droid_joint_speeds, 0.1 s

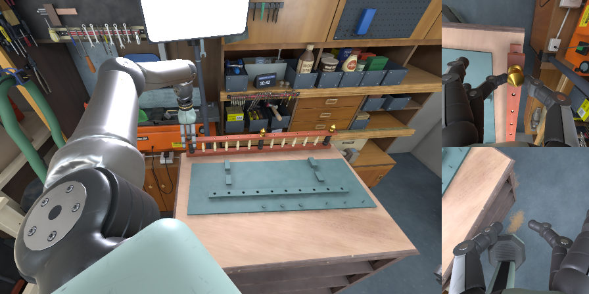R joints 113 46 -113 126 -71 -16 -101, 534 -203 220, 43 -1 -90, -2 -100 0, 40, tips 0 -30 145, 23 102 129, 0 28 147, -23 103 129. L joints 110 66 -136 55 -71 22 -49, 478 689 136, 0 0 -100, 62 79 0, 19, tips 0 19 144, 23 -78 145, 0 -17 146, -23 -82 144. Torso joints 926. Base. Head 48 42. Camera 114 64 699, 49 55 -67, 74 -67 0

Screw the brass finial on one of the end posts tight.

[-0.02, -0.01, -0.01, -0.01, 0.02, -0.02, -0.01, 0.68, 0.000, 0.000, 0.000, 0.000, 0.000, 0.000, 0.000, 0.000, 0.000, 0.000, 0.000, 0.000, -0.02, -0.02, -0.05, -0.03, 0.07, 0.07, -2.18, 0.96, 0.000, 0.000, 0.000, 0.000, 0.000, 0.000, 0.000, 0.000, 0.000, 0.000, 0.000, 0.000, 0.010, 0.000, 0.000, 0.00, 0.00, 0.00]
